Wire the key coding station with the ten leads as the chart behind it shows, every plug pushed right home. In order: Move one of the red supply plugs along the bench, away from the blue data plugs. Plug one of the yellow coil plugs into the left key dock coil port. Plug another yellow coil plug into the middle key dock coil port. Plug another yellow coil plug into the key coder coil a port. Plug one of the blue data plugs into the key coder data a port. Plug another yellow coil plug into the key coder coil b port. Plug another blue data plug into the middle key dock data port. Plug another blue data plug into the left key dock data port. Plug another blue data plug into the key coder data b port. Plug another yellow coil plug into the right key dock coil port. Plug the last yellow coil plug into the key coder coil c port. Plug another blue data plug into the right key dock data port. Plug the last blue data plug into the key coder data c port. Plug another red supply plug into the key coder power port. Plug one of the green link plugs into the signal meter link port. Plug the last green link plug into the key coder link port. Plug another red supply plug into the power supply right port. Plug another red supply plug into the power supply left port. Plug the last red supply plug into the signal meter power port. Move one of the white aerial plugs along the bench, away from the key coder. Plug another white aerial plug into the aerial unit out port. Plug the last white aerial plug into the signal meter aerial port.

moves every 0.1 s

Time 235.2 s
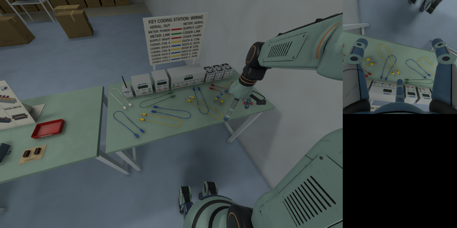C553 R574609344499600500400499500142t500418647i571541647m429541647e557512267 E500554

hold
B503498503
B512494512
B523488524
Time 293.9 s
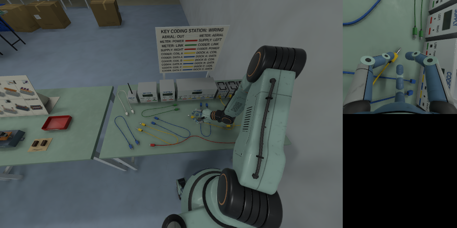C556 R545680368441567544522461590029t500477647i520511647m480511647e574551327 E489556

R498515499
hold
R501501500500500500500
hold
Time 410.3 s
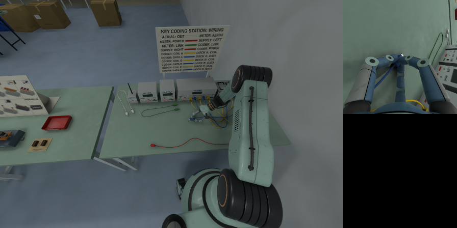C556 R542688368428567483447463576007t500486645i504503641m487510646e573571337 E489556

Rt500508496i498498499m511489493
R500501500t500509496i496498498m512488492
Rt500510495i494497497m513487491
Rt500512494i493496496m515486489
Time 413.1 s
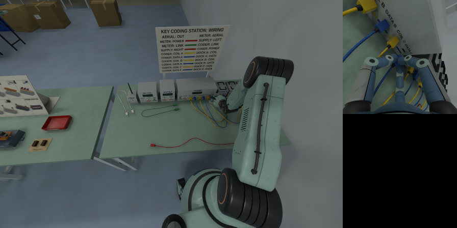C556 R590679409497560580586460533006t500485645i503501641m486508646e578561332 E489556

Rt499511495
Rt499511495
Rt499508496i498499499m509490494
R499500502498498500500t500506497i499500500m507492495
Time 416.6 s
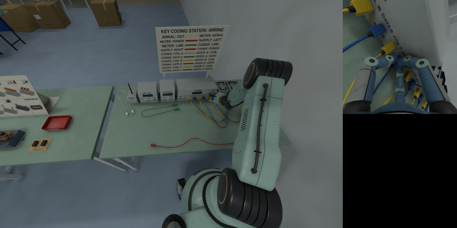C556 R589680415490563577581460543004t500486645i501501640m487508645e579562332 E489556

hold
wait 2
R500500499t499516491i492495494m519486487
R500501498t500503499i499499499m503497498
R500501497t500498500i501501500m499501500
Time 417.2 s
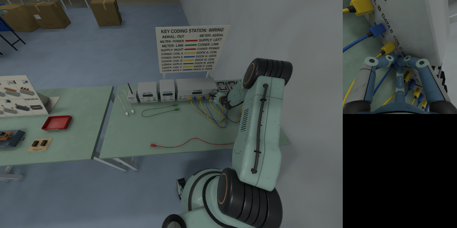C556 R589680415490563577581460543005t500485645i501501640m486509646e579562332 E489556

Rt500496500i503502500m497501500
Rt500494500i509505502m495501500
Rt500493501i513507505m494501500
Rt500496501i513507505
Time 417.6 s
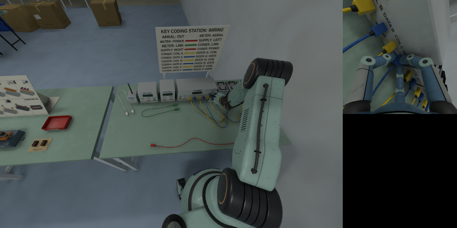C556 R589680415490563577581460543018t500480645i509505642m482510646e579562332 E489556

Ri510505504m498501500
R500500500t500498501i508505503
R500499499t500498501i509505504m500500501
R501494495499500500500t500499501i509506504
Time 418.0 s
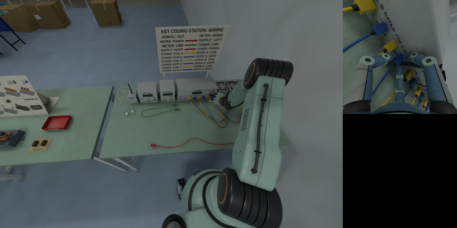C556 R589680414490563577581460543027t500477646i516509645m480511646e579562332 E489556

R505485488499500499500i509505503
R511478479500496497500i505503502
R521477469502485492500i499500500
R529480463504476489500i497498499
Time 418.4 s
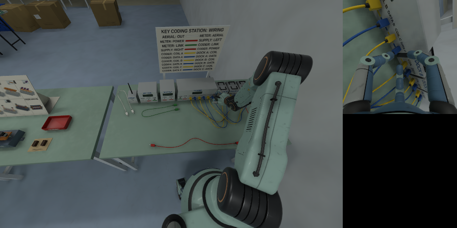C556 R592673407489563577577457547033t500477647i524514648m480511647e584553326 E489556

R532487463506472488500
R531492465507471488500
R529496468507471489500
R527498470507471489500
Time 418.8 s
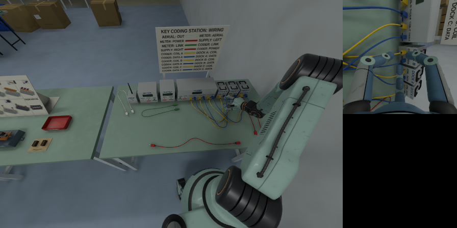C556 R606667390466560573539438568031t500477647i521512647m480511647e599552316 E489556

R526499473506471489500
R524499476506471488500i499500500
R522500478505471488500
R521500479504471488500
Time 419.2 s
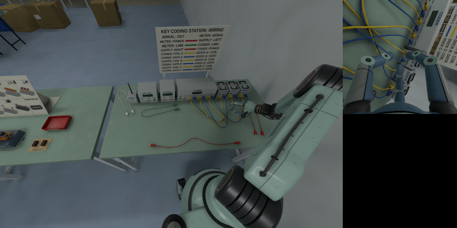C556 R616666379448561560496429570030t500477647i520512647m480511647e609557311 E489556

R520500480503471488500
R519501482502471488500
R519501483501471488500
R519500483500471489500
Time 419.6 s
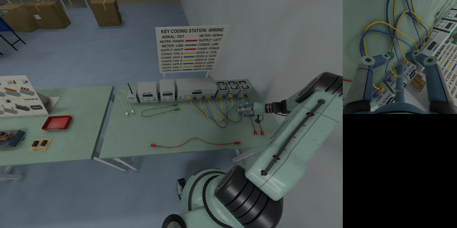C556 R624667370438570537455431556030t500477647i520512647m480511647e614562310 E489556

R518500483498471489500
R518501484497471488500
R518501484495471488500
R518502484493471489500
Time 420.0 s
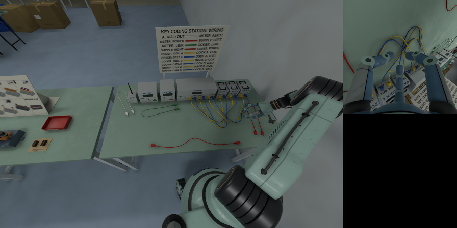C556 R632667361442581507424443532030t500477647i520512647m480511647e614567312 E489556

R519502484491471490500
R519503483489472490500
R519504483487473491500
R519506482485473492500
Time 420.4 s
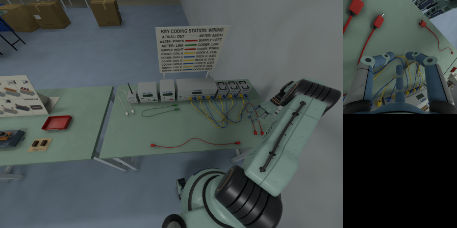C556 R641669353458586472410457503030t500477647i520512647m480511647e613574317 E489556

R520509482483474492500
R520512482482475492500
R519518483480476493500
R516522485481480494500
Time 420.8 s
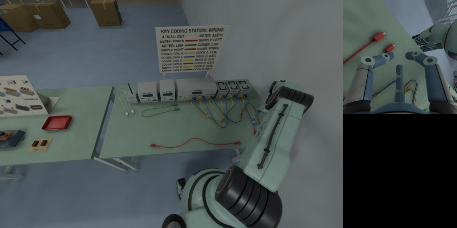C556 R651673343484578439409464479030t500477647i520512647m480511647e610588323 E489556

R510525490488488496500
R504521494495496499500
R501513497
hold
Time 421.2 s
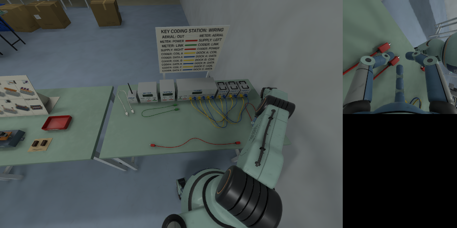C556 R655682339492570429410464474030t500477647i520512647m480511647e609600324 E489556

hold
hold
hold
R495503500500499499500
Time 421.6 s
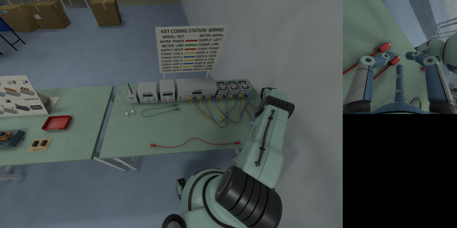C556 R655682340493570429410464474030t500477647i520512647m480511647e609600324 E489556

R491507499501498499500
R493510499
R498512499
R501512500
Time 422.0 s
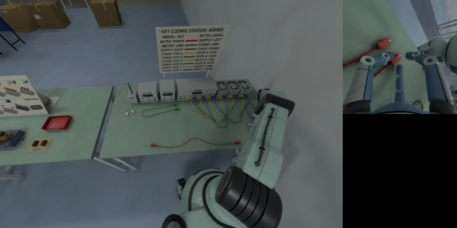C556 R652686339495571430410465472030t500477647i520512647m480511647e608598325 E489556

R501510500
R500505500
Rt500499500
Rm499500500
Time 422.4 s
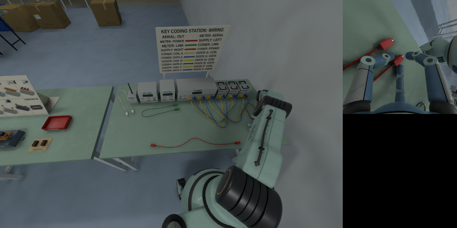C556 R652688339495571430410466472029t500478646i520512647m481512647e608601325 E489556

hold
Rt500504501i495497500m504497500
Rt500509501
Rt500504500i495497499
R500502500t500504500i495497500m504497500
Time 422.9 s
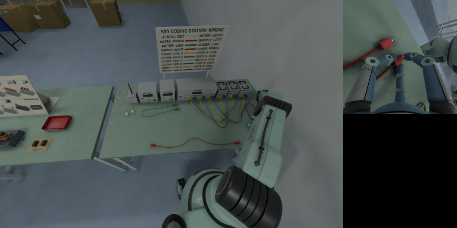C556 R652688339495571430410465472019t500485647i515509647m484510647e608601325 E489556

Rt500504498i495497498m504497498
Rt500510496i489493494m511492494
Rt500515492i484490489m518487488
Rt500512494i488493492m515488490
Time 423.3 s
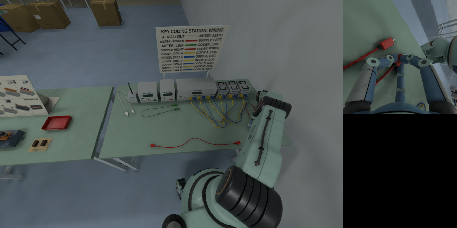C556 R652689339494571430410465472008t500487646i505503642m487511646e608601325 E489556

Rt500509495i497498498m511488492
Ri498499499
R500501500m511487492
Ri498500499
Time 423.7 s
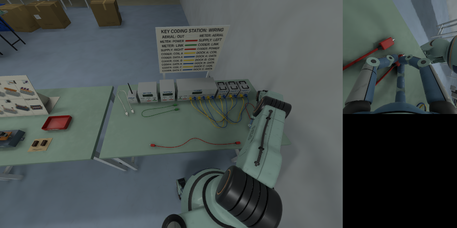C556 R652689339494571430411465472007t500487646i505502641m487511646e608601325 E489556

hold
Ri498500500m511487492
Rm511486492
R499499500t500510495i497500499m512485491
R497488505500499499500t500512494i495499498m513484489
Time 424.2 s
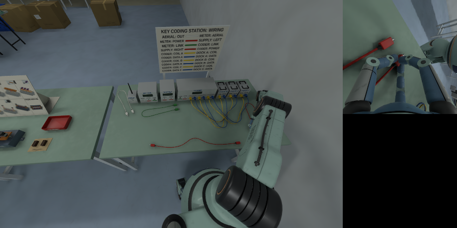C556 R652688340495571430411465472007t500487646i504503641m487510646e608601325 E489556

R492476511502499497500t500510495i497500499m511485491
R479469517507505491500i499501500
R465468520511512484500
R456473521514516481500i499500500
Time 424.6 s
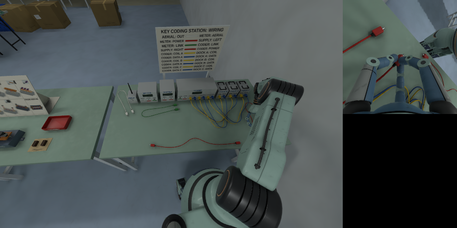C556 R641675347501579439403485479007t500487646i504503641m487510646e601580327 E489556

R453482521516519482500t500512494i498499499m513484490
R455488520517521484500t500514493i496497498m515483488
R456491518518521486500t500515492i495497497m516482487
R458494516518522488500
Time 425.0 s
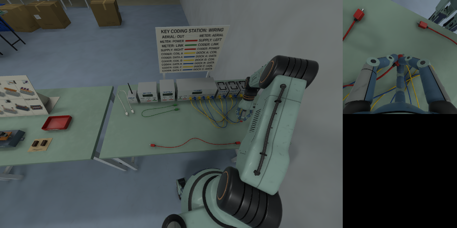C556 R621671356506591459401511509006t500487646i503503641m487509646e588557326 E489556

R460495516518524489500m516482487
R462497515518525491500
R464498515518525494500i497498498
R466498514518525495500
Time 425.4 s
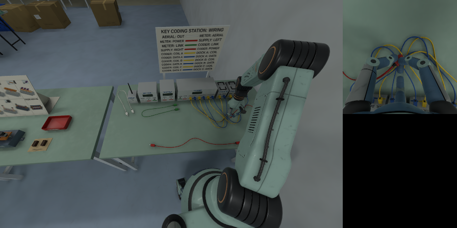C556 R605670364508598482414516549006t500487646i503503641m487509646e577545322 E489556

R466498514518526496500
R467498514518527499500i498498499m516481486
R468499514518527500500
R469500514517526502500
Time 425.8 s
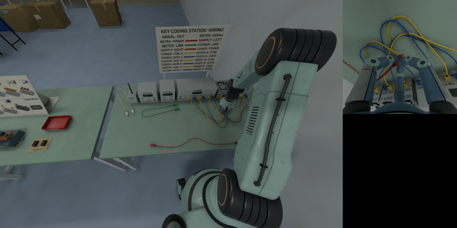C556 R591669370509599505441501581006t500487646i503503641m487509646e569538319 E489556

R468500514517526503500
R468499514517527505500
R468500514517526506500t499515492i499499500
R468500514517526508500
